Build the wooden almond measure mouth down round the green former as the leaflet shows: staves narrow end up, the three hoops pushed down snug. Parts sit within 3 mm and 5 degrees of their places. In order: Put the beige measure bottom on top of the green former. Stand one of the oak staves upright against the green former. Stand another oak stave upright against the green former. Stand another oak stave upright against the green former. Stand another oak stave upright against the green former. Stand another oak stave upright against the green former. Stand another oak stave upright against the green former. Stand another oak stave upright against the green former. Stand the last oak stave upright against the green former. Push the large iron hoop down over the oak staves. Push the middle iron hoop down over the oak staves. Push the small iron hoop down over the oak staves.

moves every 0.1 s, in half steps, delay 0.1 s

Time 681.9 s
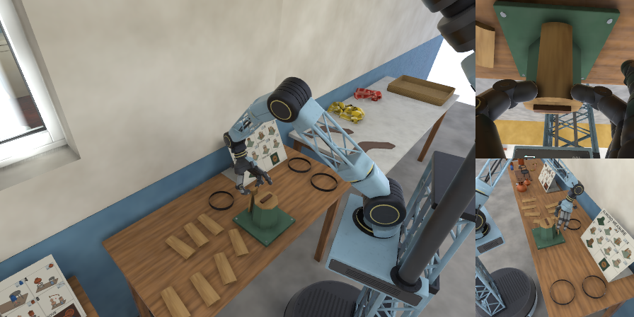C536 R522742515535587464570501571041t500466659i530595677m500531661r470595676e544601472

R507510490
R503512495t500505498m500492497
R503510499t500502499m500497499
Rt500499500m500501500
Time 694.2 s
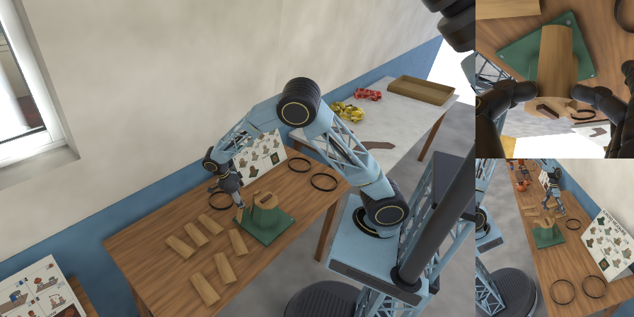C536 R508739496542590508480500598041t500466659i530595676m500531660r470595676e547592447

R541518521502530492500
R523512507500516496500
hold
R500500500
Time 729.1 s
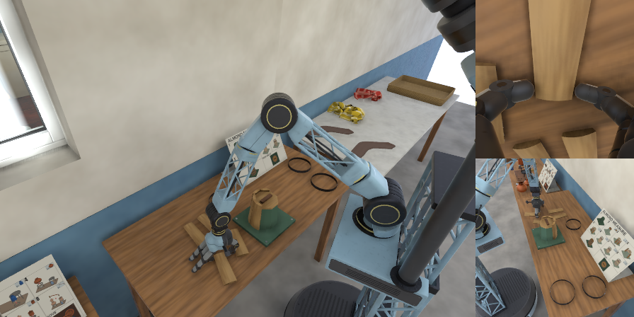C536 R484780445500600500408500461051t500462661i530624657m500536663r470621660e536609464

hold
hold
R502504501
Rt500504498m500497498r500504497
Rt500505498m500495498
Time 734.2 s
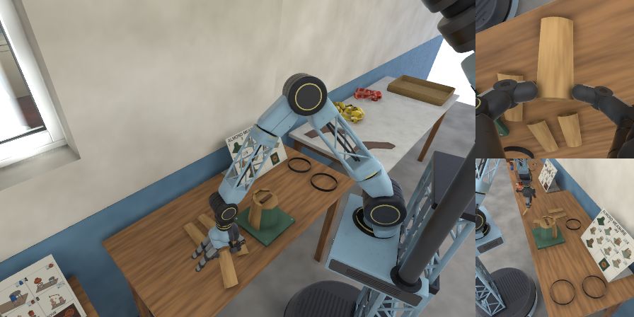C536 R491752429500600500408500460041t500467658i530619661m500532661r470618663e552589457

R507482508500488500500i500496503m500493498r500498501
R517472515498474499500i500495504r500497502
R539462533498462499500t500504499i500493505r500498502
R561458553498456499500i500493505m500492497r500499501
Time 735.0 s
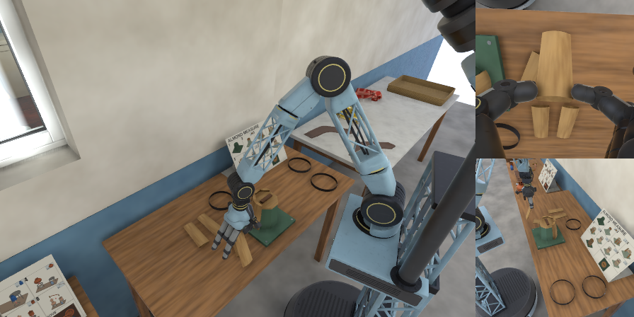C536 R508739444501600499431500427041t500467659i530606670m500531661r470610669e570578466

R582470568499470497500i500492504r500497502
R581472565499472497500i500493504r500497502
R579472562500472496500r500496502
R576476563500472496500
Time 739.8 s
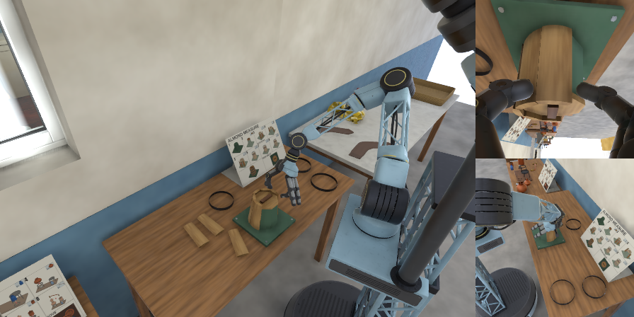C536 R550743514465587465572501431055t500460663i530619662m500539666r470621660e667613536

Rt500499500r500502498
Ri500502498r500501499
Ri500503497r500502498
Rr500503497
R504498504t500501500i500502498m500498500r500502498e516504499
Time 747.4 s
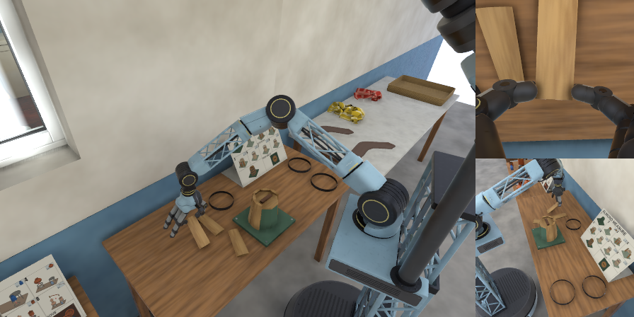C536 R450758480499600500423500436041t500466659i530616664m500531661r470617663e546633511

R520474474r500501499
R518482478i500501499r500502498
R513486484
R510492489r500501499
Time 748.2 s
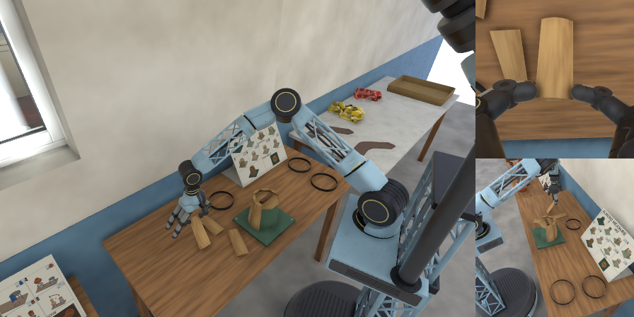C536 R455752474500600500423500436041t500466659i530619661m500531661r470619661e549625509

R503492499500502500500t500504498i500496503m500495498r500496503
R519480498505508503500i500494504r500492506e519466494
R544470497510516507500i500494505m500494498e534436486
R576462496513522509500i500494504r500492505e555406476
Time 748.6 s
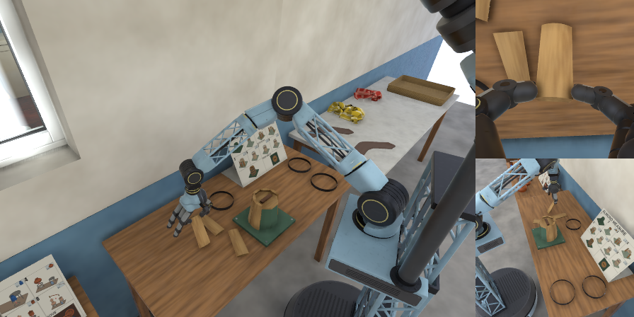C536 R457750474499600502421500439041t500466658i530615664m500531661r470614665e550623509

R601460495513526509500t500505498i500493505m500492497r500492505e568394471
R617462494514526507500i500492505r500492505e576396469
R625462496514524507500t500506498i500492505m500490496r500492505e579398459
R629468497515524505500t500507498i500492505m500489496r500492505e577400445
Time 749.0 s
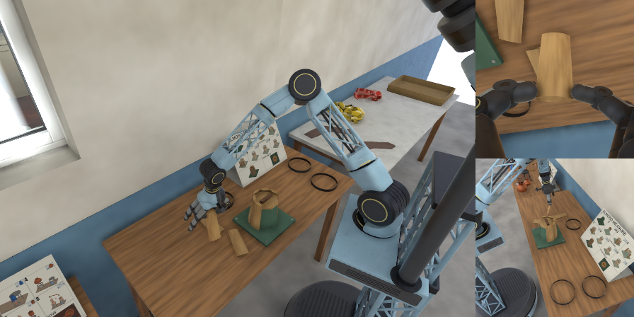C536 R477742474493599512411500454041t500466658i530607670m500531661r470605671e562604504

R630472496515526505500t500507497i500492504m500488495r500493504e573402431
R634480496516526504500i500492504e564412425
R636488497516526504500i500494503e560422420
R637498499517526502500e547438423
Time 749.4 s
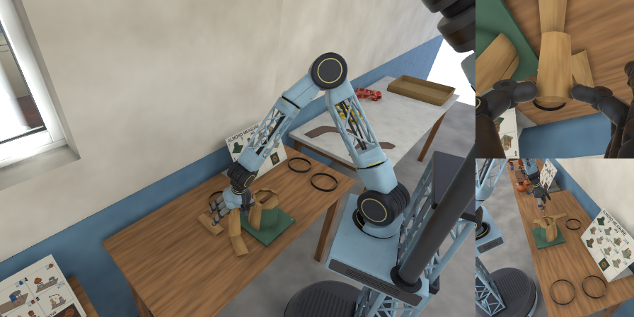C536 R504736474491597525405499470041t500466658i530597675m500531661r470598675e577584491

R631510501520526501500e534454432
R616518505518526500500e515472447
R598524509518524500500e497488465
R572524513516520499500
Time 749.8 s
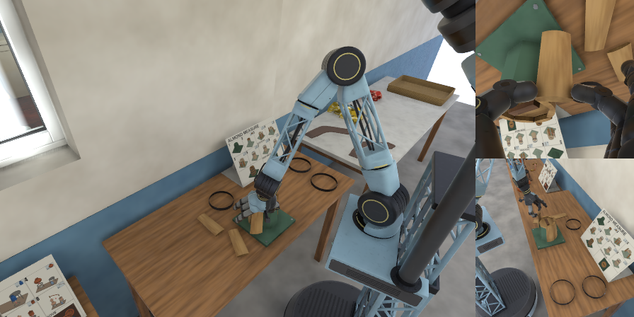C536 R529738475494593537401499487041t500466658i530595676m500531661r470597676e584575477

R547524517516518499500
R524518514512512499500
R508508506505506498500
hold
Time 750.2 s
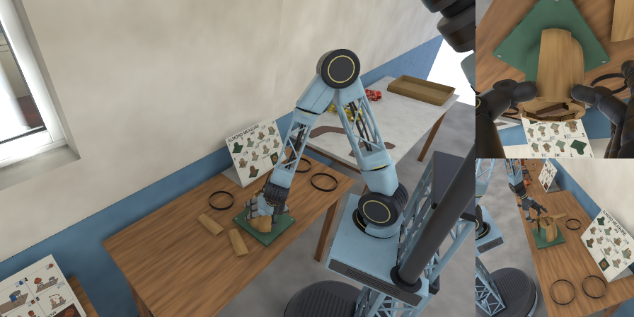C536 R538741478498589546400499498041t500466658i530595676m500531661r470597676e580576475

hold
hold
R499504506501500498500
R501504512503500499500m500489496r500499500
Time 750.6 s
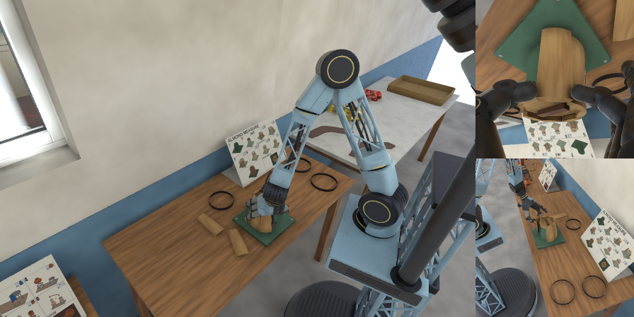C536 R538741478499589546400500498041t500466658i530595676m500531661r470597676e579576475

R501506516503502499500
R501506516504502500500
R501510512t500506498m500490496r500498500
R499512506t500505498m500492497r500499500
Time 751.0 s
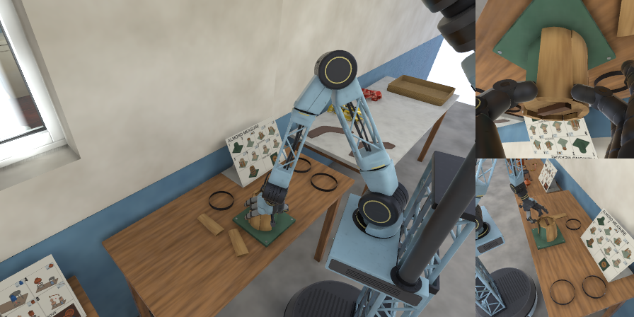C536 R538742481500588548400501499041t500466658i530595676m500531661r470596676e578577476

Rt500502499m500497499
Rt500499500m500501500r500502500
hold
Rt500498500m500501500
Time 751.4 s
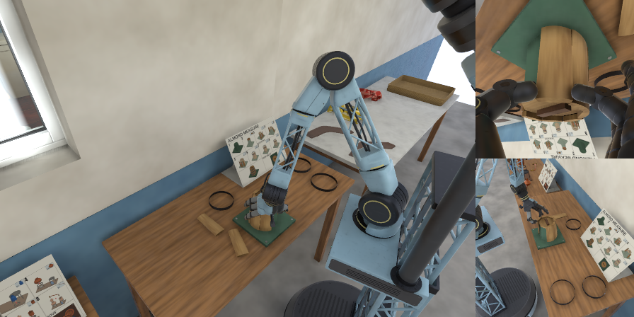C536 R538743481500588548400501499042t500466658i530595676m500531661r470596676e577578477

Rt500497500i500508496m500503500r500508496
Rt500494504i500517491m500506504r500516491
Ri500519489m500506505r500520487
Ri500516489r500518487
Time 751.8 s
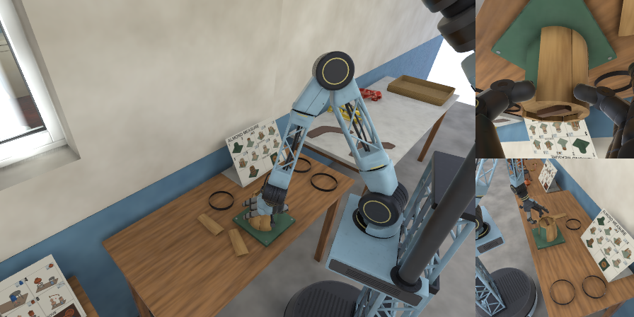C536 R538743481500588548400501499050t500462660i530607671m500536663r470608670e576578477

Ri500512490r500512491
Ri500510492r500507494
Rr500504497
Rt500500501i500504497
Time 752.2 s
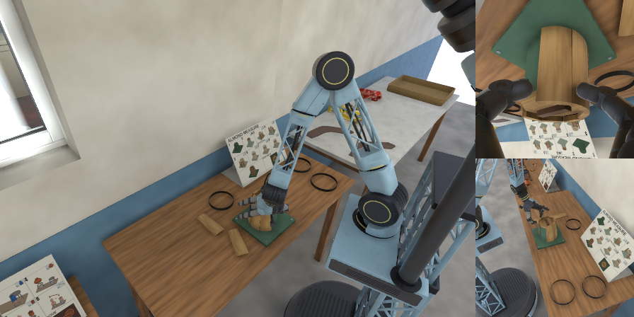C536 R538743481500588548400501499055t500460663i530623659m500539665r470622659e576578477

Rt500500501
Rt500501500
Rt500500499
R501498494
R500490482
R500476478
R501464485
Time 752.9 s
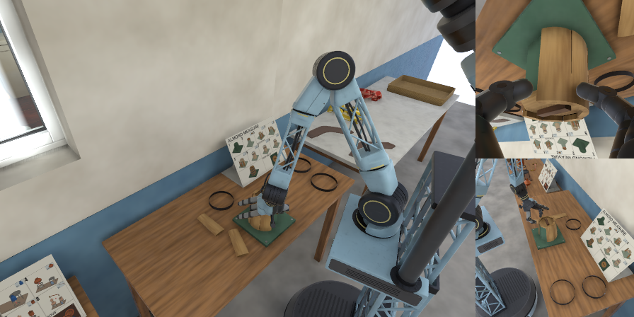C536 R538742480500588548400501499055t500460663i530625657m500539665r470624657e577577476

R500466496
R502482501
hold
hold
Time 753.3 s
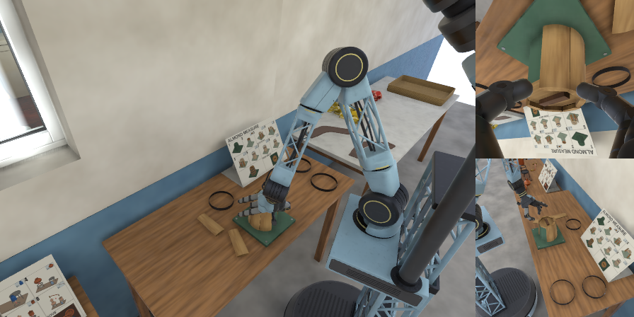C536 R538736478500588548400500499055t500460663i530625657m500539665r470624657e583573471

hold
R498502499 B500500499
B492500499
B478500500
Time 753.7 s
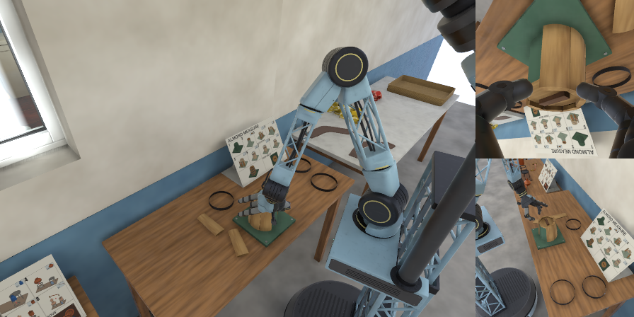C536 R538736478500588548400501499055t500460663i530625657m500539665r470624657e583573471

B462500505
B450499511
B442499510
B438498509
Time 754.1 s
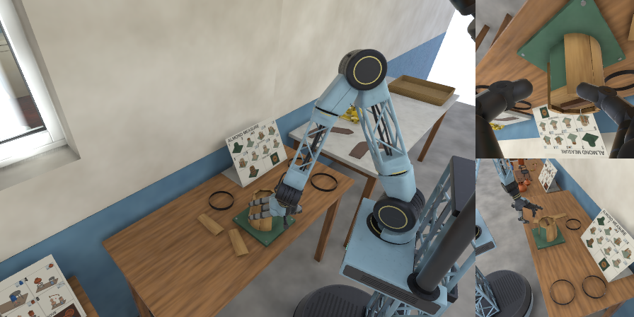C536 R552736471501588548400501501055t500460663i530625657m500539665r470624657e595573466

B440498507
B447498506
B459498503
B474498503
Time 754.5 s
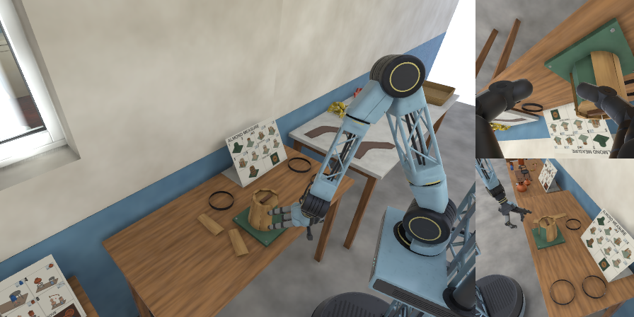C536 R572736459500587548400500499055t500460663i530625657m500539665r470624657e615573454

hold
hold
hold
hold
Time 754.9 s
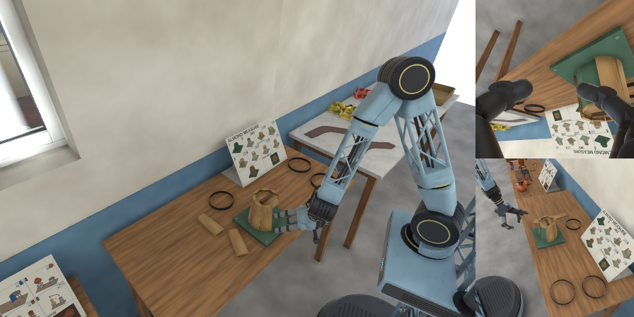C536 R575736457500588548400501499055t500460663i530625657m500539665r470624657e620573450

hold
hold
hold
hold
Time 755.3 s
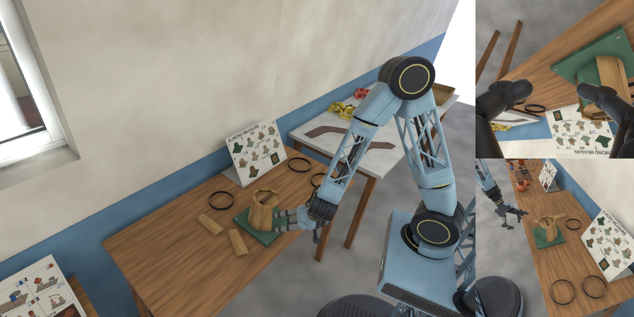C536 R575736457500588548400501499055t500460663i530625657m500539665r470624657e620573450

hold
R475508505498498499500t500501499m500499500 B500500500
R446512513496494500500t500503500i500499501m500495499r500498501
R416520520493490501500t500501499i500499500m500498498r500500499
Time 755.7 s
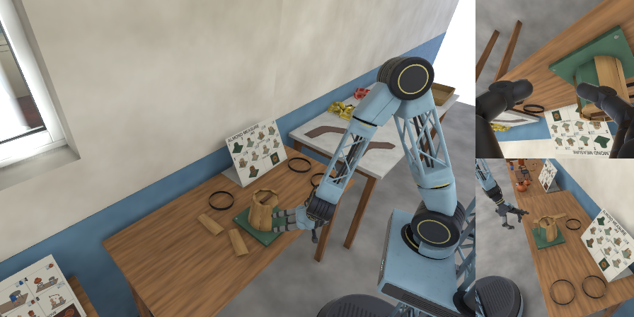C536 R572736457500588548400501498055t500460662i530625657m500538665r470624657e620573451

R398522525491488500500t500501500m500498499r500500499e467534544
R381524528491486500500t500503500i500498502m500496499r500497503e460544554
R370526531489484499500t500500499i500504497m500501499r500502499e456550556
R368528532488482501500r500502499e457554555
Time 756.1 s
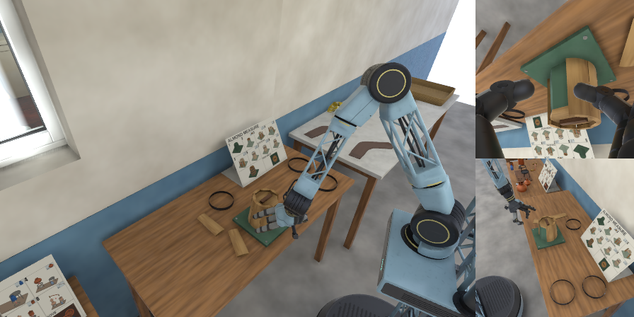C536 R551740462497591542401502490048t500462662i530620661m500534664r470622659e612581460

R367528534488482501500e459558555
R369530537488480501500i500503497e460564558
R370530540488480501500i500503497e459570560
R370532545488478501500i500503497e461576561
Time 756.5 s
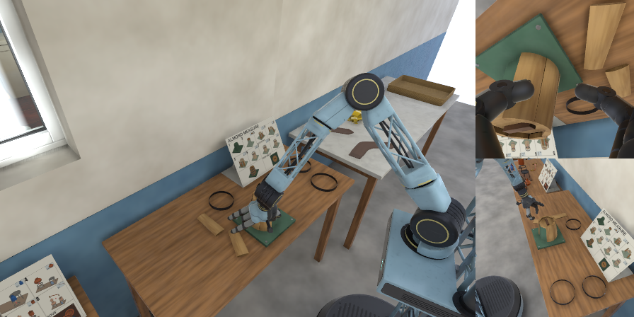C536 R524746469494594534403502477051t500462661i530622659m500536663r470625657e602594471

R371532547487478500500e461584561
R374534555487478498500i500504496e463592560
R378534560487478498500e464598558
R380534561486476497500e464606554
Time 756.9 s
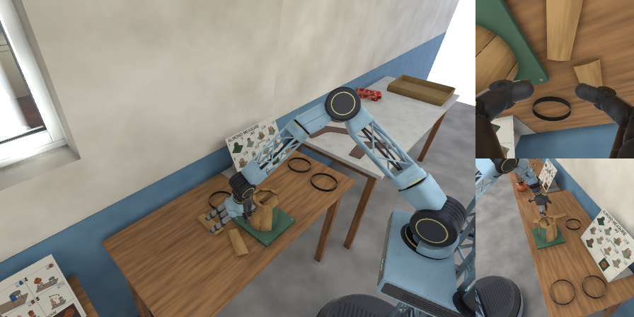C536 R499752478492597524407502463052t500461661i530622659m500536663r470625657e593611484

R385534563486476497500e461610546
R394534563488476496500e462610535
R404534562488478496500
R413532557488478496500
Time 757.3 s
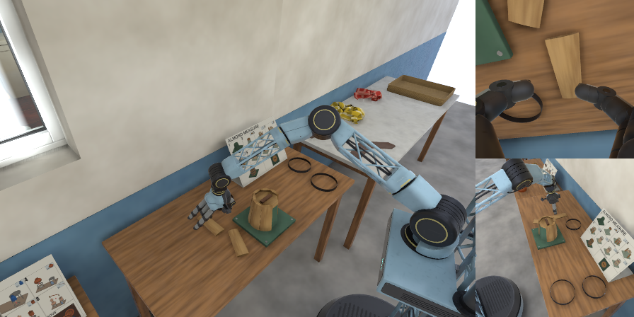C536 R477759490494599514414501448051t500461661i530622659m500536663r470625657e585634493

R426530550488478496500
R436530544491478496500
R449530535490478493500
R462532526490478493500
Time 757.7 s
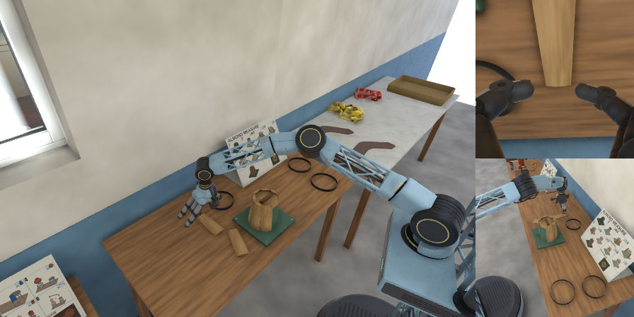C536 R462764500497600504423500436051t500461661i530622659m500536663r470625657e576656493

R479524516494484495500
hold
R498502499
hold
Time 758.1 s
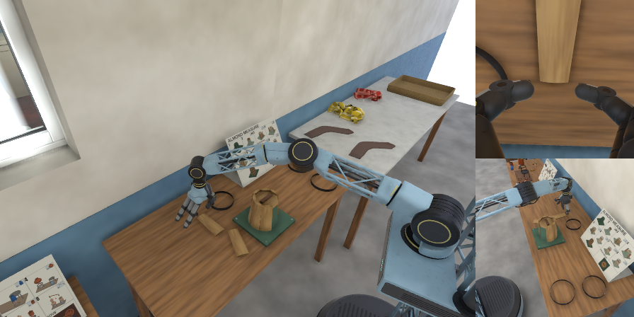C536 R459768503500600500429500429051t500461661i530622659m500536663r470625657e569669488

hold
R500526500500498500500
R501550498e499532502
R501560498
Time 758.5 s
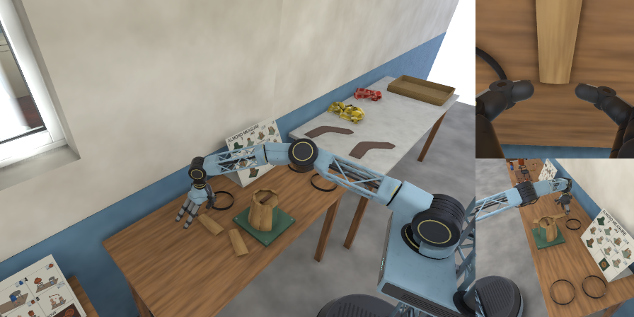C536 R459770503500600500430500429051t500461661i530622659m500536663r470625657e569669488

R500546500
R500528500
R501522498
R500514500
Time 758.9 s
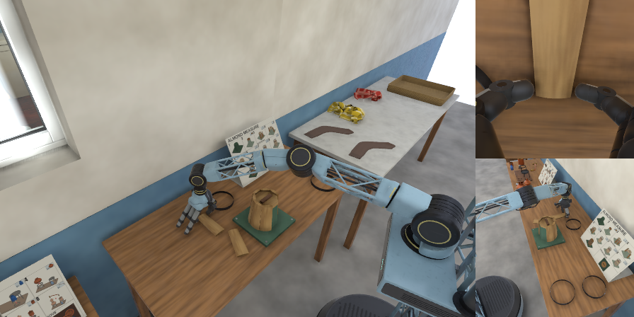C536 R459779502500600500430500429051t500461661i530622659m500536663r470625657e568676487

R502508501
hold
hold
hold
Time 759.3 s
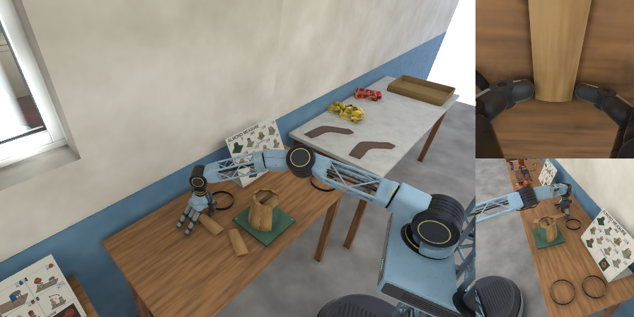C536 R459780502500600500430500429051t500462661i530622659m500537663r470625657e568676487

Rt500503497i500503498m500496497
Rt500505497m500495497
Rm500495498
Rt500498501m500501500
Rt500499501i500499501m500498499r500499501
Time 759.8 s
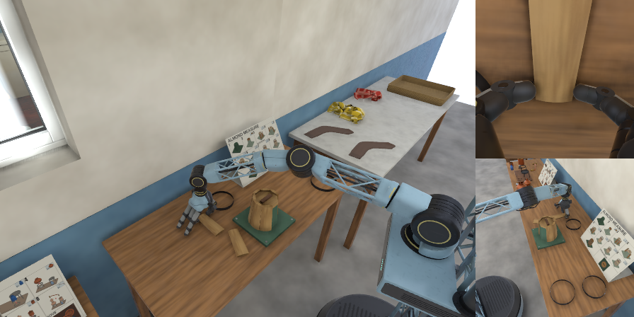C536 R459780503500600500430500429045t500465658i530624657m500533661r470625657e569676488

Rt500501501i500493506m500496499r500496504
R500500500r500494506
R500498500t500503498i500492506m500495498r500493506
R500496500t500503497i500492506
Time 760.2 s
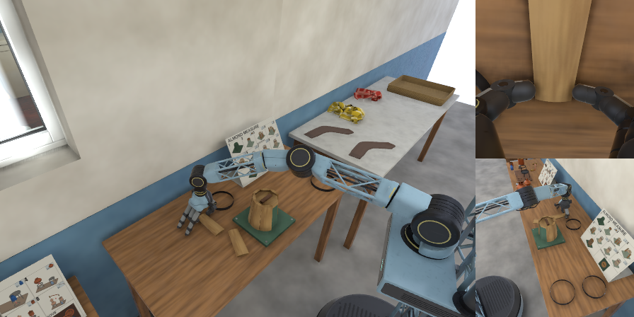C536 R459780502500600500430500429045t500464659i530618662m500532660r470621661e568676488

R500494500t500503498i500493505r500497503
R500494500t500504499i500493504m500495499
Rt500505499i500494504m500494499r500498501
Ri500493504r500496503
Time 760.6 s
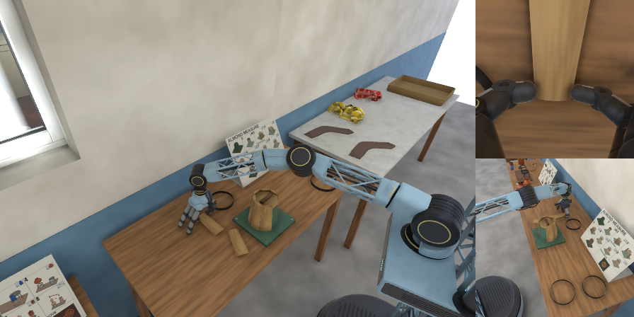C536 R459778502500600500430500429041t500466658i530609668m500530659r470615665e569675488

Rt500506498i500493504m500492497r500492505
Ri500492504m500491497r500492505
Ri500492504r500493505
Ri500493504r500492505
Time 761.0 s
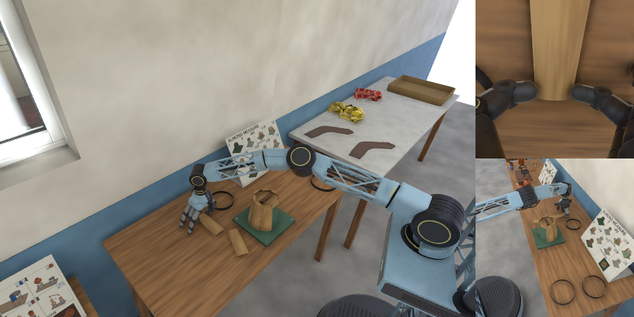C536 R459778502500600500430500429041t500466658i530603672m500530660r470607670e569675488

R502504501i500493504r500494503
Rr500499500
Ri500494503r500498501
Rr500495502
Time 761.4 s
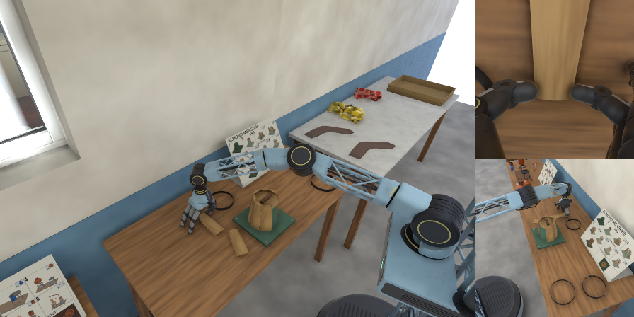C536 R459778502499600499430499429041t500466658i530601674m500530660r470603673e569675488

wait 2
R502500501t500505499m500493498r500494503
R503492499t500504499i500497502m500494498r500496502
R504480497t500503499i500501500m500495498r500501500
R505468494t500502499i500506497m500496498r500506497
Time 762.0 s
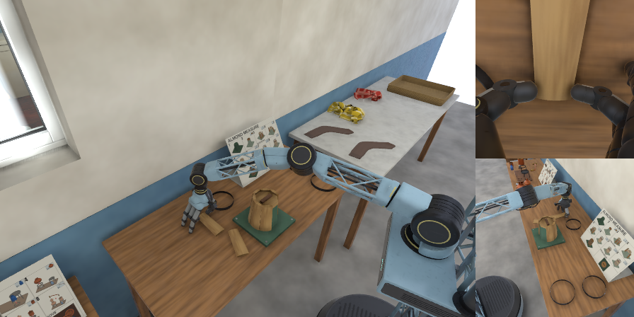C536 R459777502499600500430499429041t500466658i530598675m500530660r470597675e569674489

R507456490i500509495r500510495
R510452489i500510494m500497498r500510494
R514452485i500510494m500497499r500510494
R520452483t500502499i500508494r500508495
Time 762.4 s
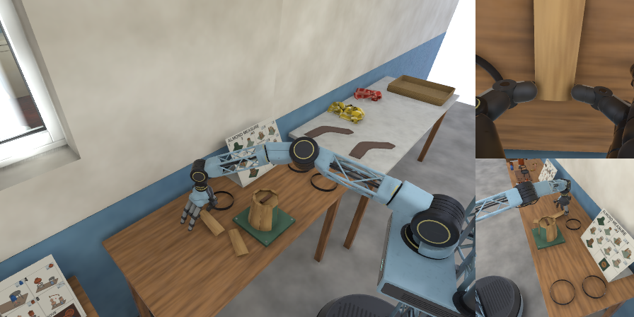C536 R460769501500600500430500429042t500466658i530606671m500531660r470606671e571667490

R521452479i500506495r500506495e525450517
R523454476i500505496r500504496e525452517
R526460475i500505497m500497499r500504497
R527464473
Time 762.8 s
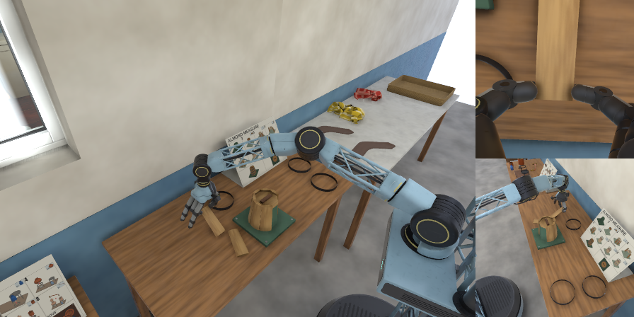C536 R465760497500600501430500429042t500466658i530615664m500531660r470614665e576657493

R524472474i500502499r500503498
R521478479
R516486486i500501499
R512492490
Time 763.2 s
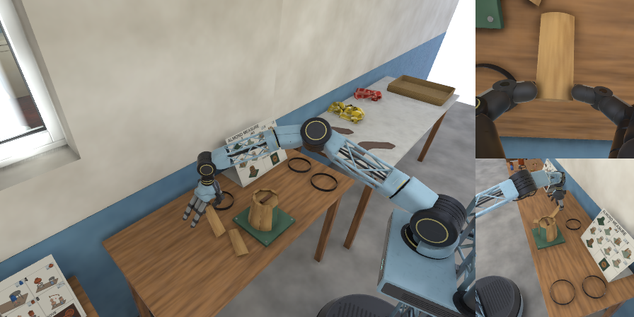C536 R470753492500600501430500429042t500466658i530619662m500531660r470618662e580648495

R505498494i500501499
hold
hold
hold
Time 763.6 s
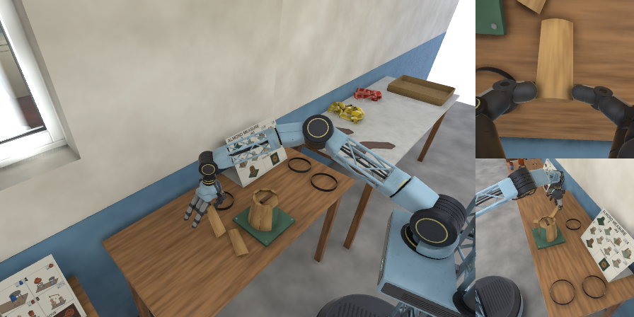C536 R471752491500600500430500429042t500466658i530619661m500531660r470619662e581646495

R500498500m500496499r500501499
R503492499500498500500t500504499i500498502m500492497r500498501
R516478495501492503500t500506498i500493505m500489496r500492506
R533466488504488504500t500507497i500492506m500488495
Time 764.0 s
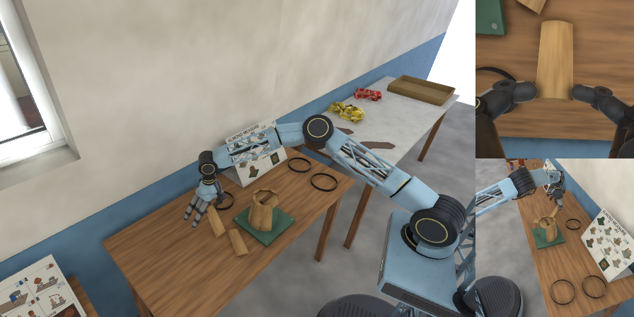C536 R471751490500600500430500428041t500466658i530620661m500531660r470619662e581646495

R560456479506484505500t500507498i500492506m500489496r500492505e560426523
R581458467506484505500i500492505r500492505e575414524
R600460461504484506500i500492505m500488495r500492505e587406523
R612462455502484505500t500507497r500492505e591402514
